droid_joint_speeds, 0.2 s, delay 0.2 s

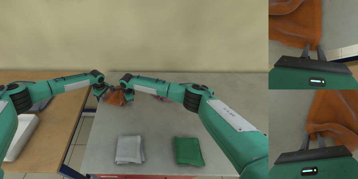R joints 69 4 -92 61 71 -75 -51, 662 45 814, 5 2 -100, 94 34 6, 29. L joints 73 31 -97 71 81 -68 -78, 693 217 816, 4 -3 -100, -87 49 -5, 28. Torso joints 691. Base. Head 0 46. Camera 136 1 1483, 69 0 -72, 0 -100 0

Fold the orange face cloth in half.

[0.00, -0.05, 0.02, -0.13, 0.04, -0.01, -0.09, 0.85, 0.00, -0.05, 0.01, -0.08, 0.02, -0.01, -0.04, 0.84, 0.000, 0.000, 0.000, 0.00, 0.00, 0.00]
